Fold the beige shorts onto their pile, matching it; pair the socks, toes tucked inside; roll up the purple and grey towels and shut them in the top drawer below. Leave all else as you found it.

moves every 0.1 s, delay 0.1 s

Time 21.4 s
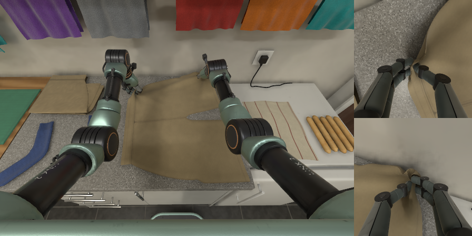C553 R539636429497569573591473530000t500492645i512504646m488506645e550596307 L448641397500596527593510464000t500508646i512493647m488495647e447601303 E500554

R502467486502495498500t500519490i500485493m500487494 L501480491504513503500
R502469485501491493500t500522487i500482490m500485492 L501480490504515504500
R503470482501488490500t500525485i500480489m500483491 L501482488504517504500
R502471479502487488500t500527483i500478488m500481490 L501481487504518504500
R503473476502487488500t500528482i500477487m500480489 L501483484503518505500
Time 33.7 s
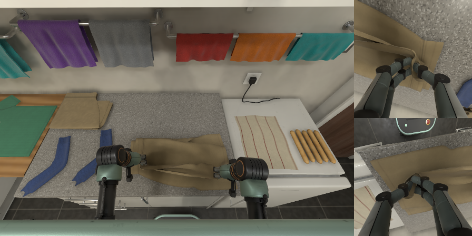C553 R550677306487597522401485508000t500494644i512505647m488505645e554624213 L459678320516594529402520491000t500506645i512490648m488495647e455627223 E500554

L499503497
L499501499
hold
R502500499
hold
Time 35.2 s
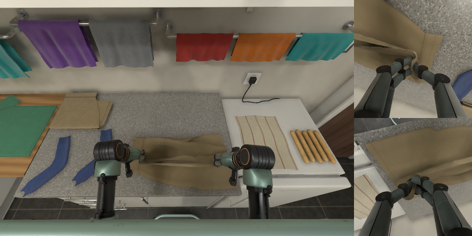C553 R548659317483594529403478513000t500494644i512505646m488505645e554628227 L458670325515595528404520483000t500507645i512491648m488495647e455629231 E500554

R496471525503504504500 L497484513498496500500
R496472527503504504500 L497484514498496500500
R496473527503504503500 L497484514498496500500
R497474528503504503500 L498485515500495499500
R496475529504505503500 L498486516502494499500
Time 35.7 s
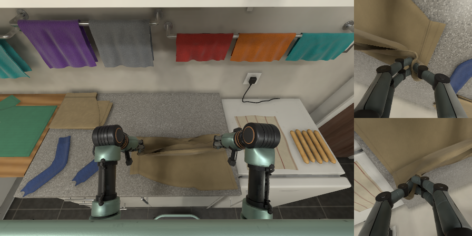C553 R546644331479592534406471519000t500494644i512505646m488505645e554630244 L457662332513596526405520475000t500507645i512491648m488495647e454630242 E500554

R497478529503506503500 L498487517503493499500
R497478530503506503500 L497486519503493499500
R497479531503506502500 L497487521503494498500
R496480532504506502500 L497487522504494498500
R496482532504506503500 L497488522504493499500
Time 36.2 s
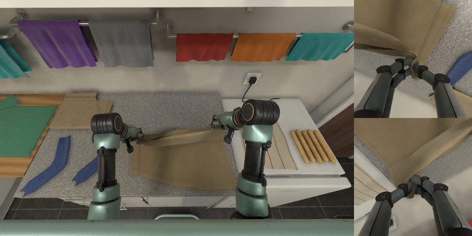C553 R544634347478589541410466526000t500494644i512505646m488505645e552628260 L456655342512594532409524465000t500507645i512491648m488495647e452629251 E500554

R497482533503506503500 L497489522503493499500
R498484533503506502500 L498489523503494499500
R498486532503505502500 L498490523503495499500
R498489526503504502500 L498492519503495499500
R499492518502503501500 L498494513
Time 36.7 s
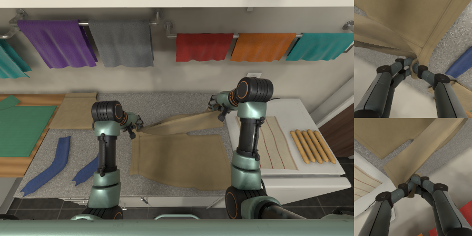C553 R542626365479586547415460533000t500494644i512505647m488505645e552623274 L454650355511592538415528456000t500507645i512492648m488495647e451628260 E500554

R500495508 L499497505501498500500
hold
R501498498501500500500 L500499498
hold
hold
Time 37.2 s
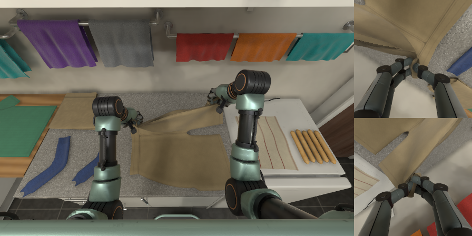C553 R542625368479585549416459534000t500494644i512505647m488505645e552622276 L454649357510592539416529454000t500506645i512492648m488495647e451627261 E500554

hold
hold
hold
hold
hold
hold
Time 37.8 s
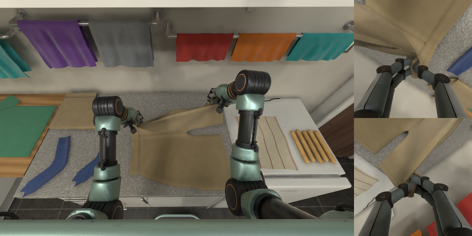C553 R542625369479585549416459534000t500494644i512505647m488505645e552622276 L454649357510592539416529454000t500506645i512492648m488495647e451627261 E500554

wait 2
R501507498 L500501498500501501500
R501515497500499499500 L500503498500502501500
R502525495500498498500 L501505498500503501500
R503530493501497498500 L500507497500504502500
R503533490501496497500t500525484i500477487m500481490 L501509495499504502500
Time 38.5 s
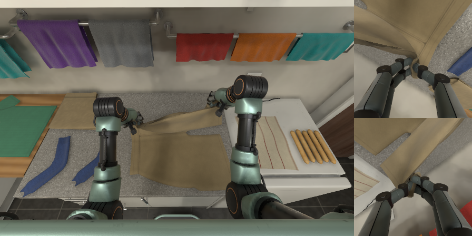C553 R542632368479585548414460533000t500494644i512505647m488505645e553625270 L454651357510592539414527457000t500507645i512492648m488495647e451628260 E500554

R503531486500496497500 L501509493499504502500
R503527481499495497500 L501510491499505502500
R504522476499495497500t500519489i500482491m500486493 L501511487499506503500
R504516471498495497500t500514493i500486494m500490496 L501511481498506502500
R503511467497496497500t500512494i500488495m500492497 L501509476499505501500
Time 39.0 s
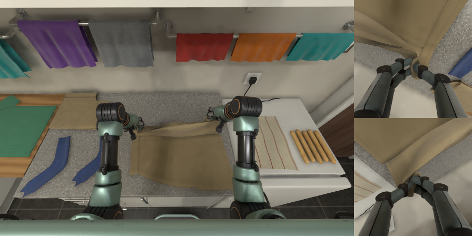C553 R544647359480587546410465526000t500494644i512505647m488505645e554628257 L455657353510593535410523464000t500507645i512492648m488495647e452628255 E500554

R503508466497496497500t500514493i500487494m500491496 L501508474499505501500
R502509466497496497500t500513493 L501509473499505501500
R503512467497496498500t500514493m500490496 L501511475498505501500
R503516470497495498500t500517490i500484492m500488494 L501514477498505501500
R504520472497495497500t500520489i500482491m500486493 L501515478499505502500
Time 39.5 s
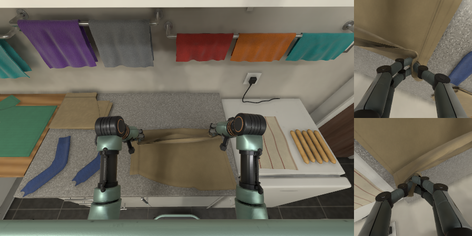C553 R546653342480590540407470521000t500493645i512505647m488505645e555630244 L456663340511594532406521471000t500507645i512492648m488495647e453630244 E500554

R503522473498496496500t500523486i500479489m500483491 L501516479499505502500
R503523475498496497500t500525484i500477487m500481490 L501516481499506502500
R502524476498496497500t500527482i500475486m500479489 L501517482499506502500
R503526477499496497500 L501518484500505501500
R503527479499496497500 L500517485500504501500
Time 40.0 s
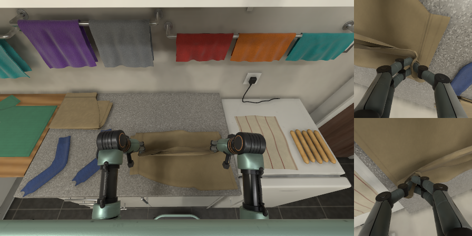C553 R547666329482592535404476515000t500494645i512505647m488505645e555629230 L457672330512595529404518480000t500507645i512491648m488495647e455629234 E500554

R503528481499496496500 L500518487500504502500
R502528483499497496500 L500517489500504502500
R502523487499498497500 L500514492501503501500
R502516492499498498500 L499509495501502501500
R501508495 L499505497
